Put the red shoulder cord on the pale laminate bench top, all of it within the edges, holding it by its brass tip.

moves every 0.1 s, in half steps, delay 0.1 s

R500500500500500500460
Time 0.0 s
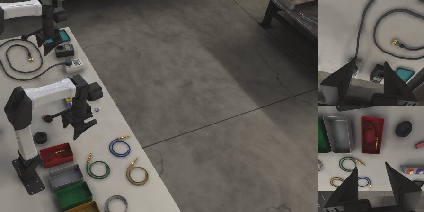C546 R440837529499600500445499583075 L386843669500600499444501583075

R496506500505504497460
R487518501515512490460
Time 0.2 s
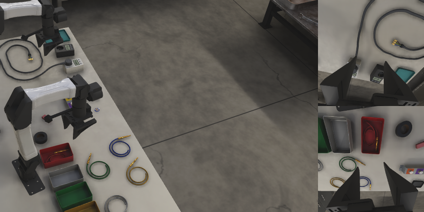C546 R440837529500600501445499584045 L386843669500600499444501583075

R472534501528522485470
R464548503540532477500
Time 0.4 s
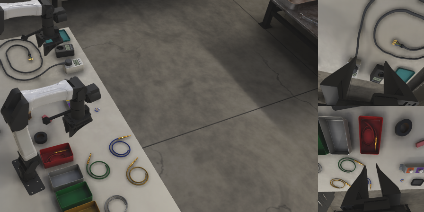C546 R437841529505599509450495587015 L386843669500600499444501583075

R465564508542534476500
R470578509541530479500
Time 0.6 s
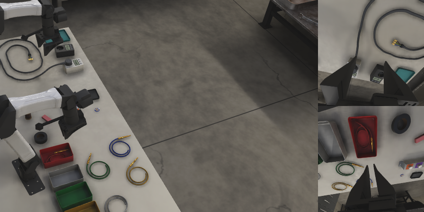C546 R433846529515596522460486590015 L386843669500600499444501583075

R480576510531522485500
R491560508518514491500
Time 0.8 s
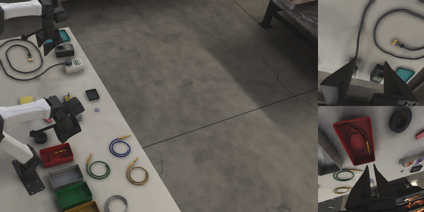C546 R431854530522593530466478591015 L386843669500600499444501583075

R501536509
R500518504505504497500
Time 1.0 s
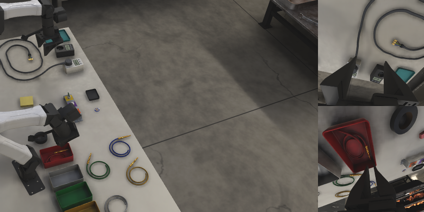C546 R431858531525591532468477592015 L386843669500600499444501583075

R499506503
hold
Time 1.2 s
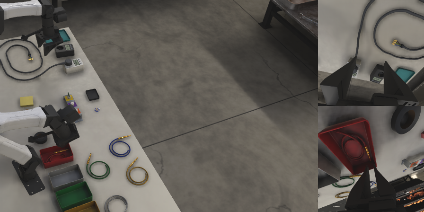C546 R431858531526591533468476592015 L386843669500600499444501583075

hold
R498512501503498501500
R497528499505498504500
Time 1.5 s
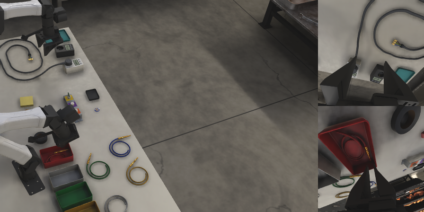C546 R431858531526591533468476592015 L386843669500600499444501583075

R497542502506496506500
R500550504
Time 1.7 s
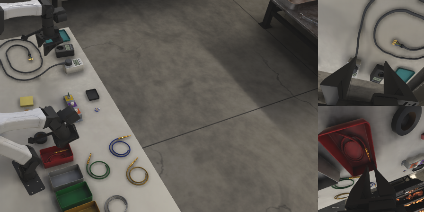C546 R431861530524591534468474591015 L386843669500600499444501583075

R501548506504498502500
R503540505
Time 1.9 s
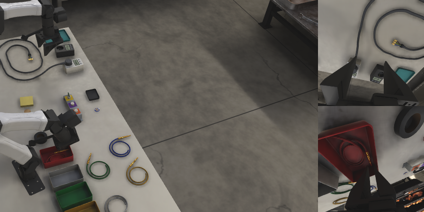C546 R431866531523591535467473591015 L386843669500600499444501583075

R502526503
R499514503
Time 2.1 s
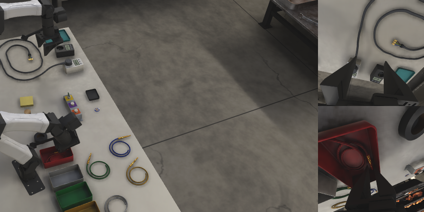C546 R431869531523591536467472590015 L386843669500600499444501583075

hold
hold
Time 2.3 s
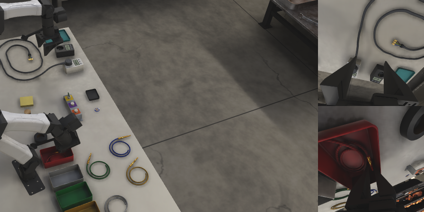C546 R431869531523590536467472590015 L386843669500600499444501583075

R497514499
R497516499499500503485
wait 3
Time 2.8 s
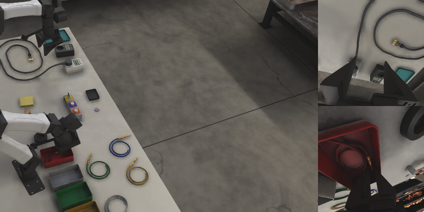C546 R431869531523590536467472590015 L386843669500600499444501583075

hold
hold
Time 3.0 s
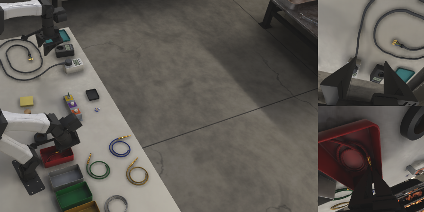C546 R431869532523590536467472590006 L386843669500600499444501583075

R497510499
R496490498
R494462494
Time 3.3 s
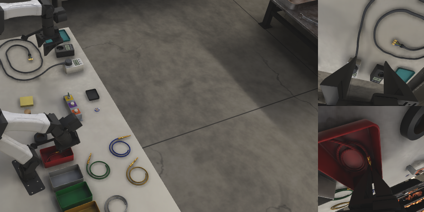C546 R431869531522591536467472590006 L386843669500600499444501583075

R496430493
R502410496
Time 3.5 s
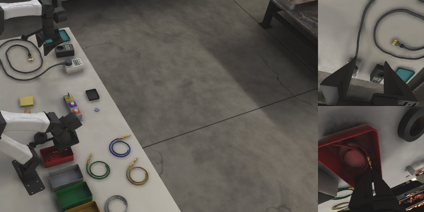C546 R430864530520592534468473591006 L386843669500600499444501583075

R504432500
R500466500503498498500
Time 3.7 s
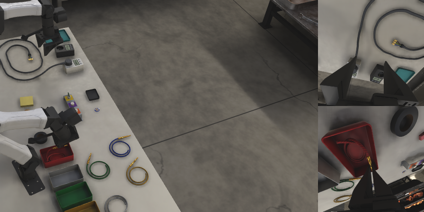C546 R431856530522591535468473591006 L386843669500600499444501583075

hold
hold
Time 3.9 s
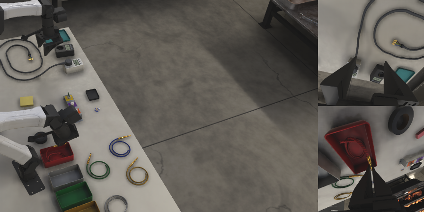C546 R430856530522591535467473591006 L386843669500600499444501583075

R501462502
R501428502505500497500
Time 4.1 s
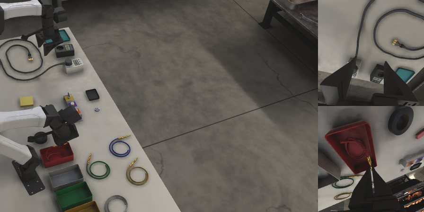C546 R430855530521591535467473591006 L386843669500600499444501583075

R502388503507500493500
R499366503510500489500
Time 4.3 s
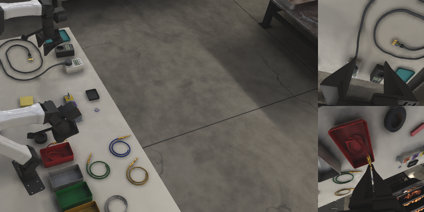C546 R431845530523590537467472590006 L386843669500600499444501583075

R498352504515498483500
R497350502521498480500
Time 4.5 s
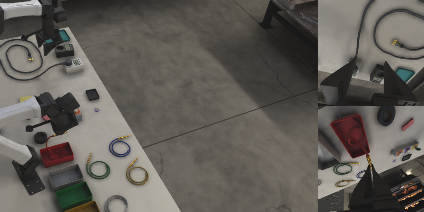C546 R432831531528587540465470589006 L386843669500600499444501583075

R496352500528500473500
R495352503534500467500
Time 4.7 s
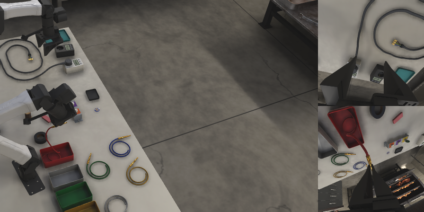C546 R432816531536580548463466586006 L386843669500600499444501583075

R495348503538498462500
R497346502538498460500
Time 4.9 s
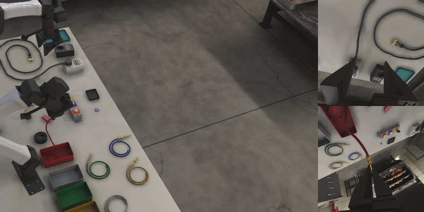C546 R432802532545569557458460581006 L386843669500600499444501583075

R497346502537500458500
R495346503536498459500
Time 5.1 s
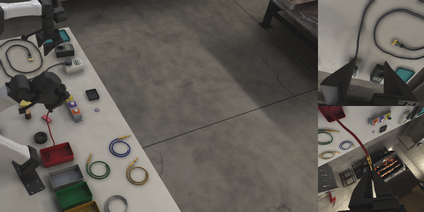C546 R433788532553555565452456576006 L386843669500600499444501583075

R495340503536498459500
R498344504533500463500
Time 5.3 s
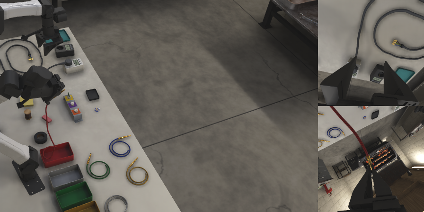C546 R432772532560538571445455570006 L386843669500600499444501583075

R505352511530500469500
R514362522528500473500
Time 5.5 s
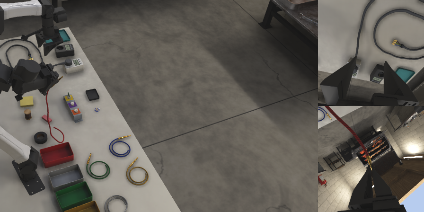C546 R432757533563524574440454566006 L386843669500600499444501583075

R521390534521498480500
R523422545515496486500
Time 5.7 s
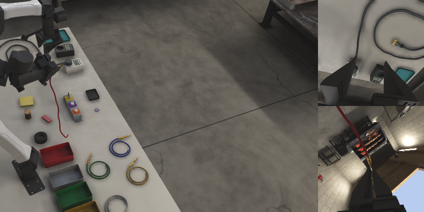C546 R434746536564513576437454562006 L386843669500600499444501583075

R527450551510498494500
R528468556505498497500
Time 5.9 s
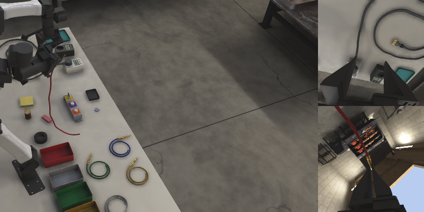C546 R436741541563510577435452559006 L386843669500600499444501583075

R528480560502498499500
R528494563499496503500
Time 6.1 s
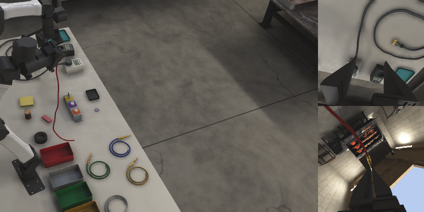C546 R439740547563510577435452559006 L386843669500600499444501583075

R528526563490496511500
R528560563479496520500
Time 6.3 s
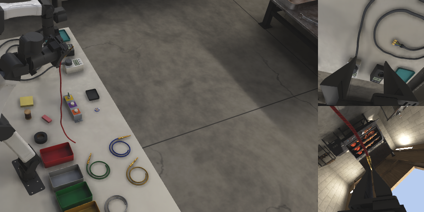C546 R442742553561515578436451559006 L386843669500600499444501583075

R523600552466498528500
R517630539456498532500
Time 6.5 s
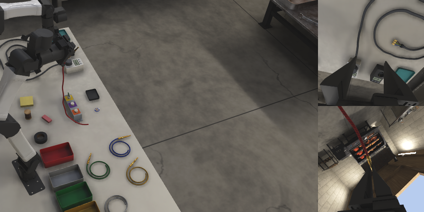C546 R445751559559528576440452564006 L386843669500600499444501583075

R511644521452500532500
R512652516450500534500
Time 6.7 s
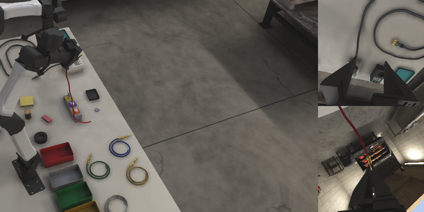C546 R446764561555545571445456571006 L386843669500600499444501583075

R518654517452498532500
R521656518454498531500
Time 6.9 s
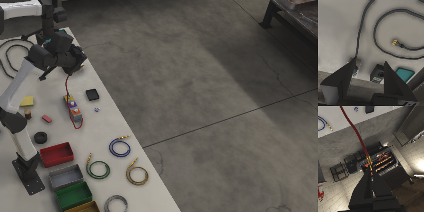C546 R448778563549561563449462577006 L386843669500600499444501583075

R524656516454498529500
R528654515455498526500
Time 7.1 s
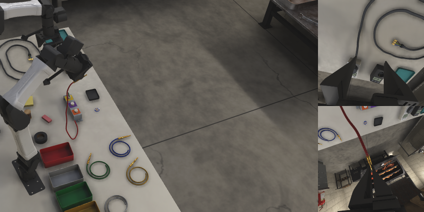C546 R450793564542574553452468582006 L386843669500600499444501583075

R532646518460498523500
R540642522465498520500
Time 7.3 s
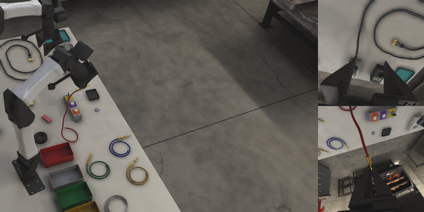C546 R453807566535584543454476586006 L386843669500600499444501583075

R547638527470498516500
R557636531477498512500
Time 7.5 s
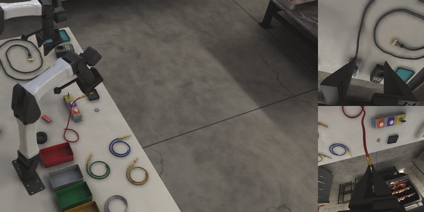C546 R457820569529589535455481587006 L386843669500600499444501583075

R568634533484498508500
R573630534487500506500
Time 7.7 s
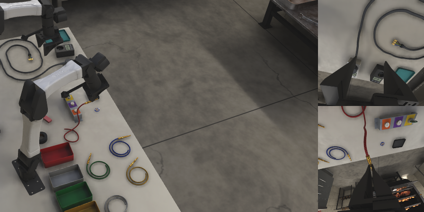C546 R463832573526592530454484588006 L386843669500600499444501583075

R575630538
R571626538494500501500
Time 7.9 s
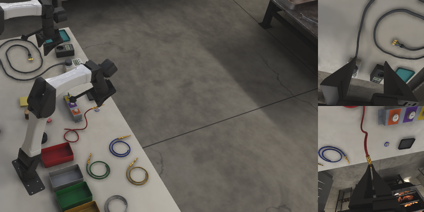C546 R471844577525593528455486588006 L386843669500600499444501583075

R562620532496498500500
R552610522
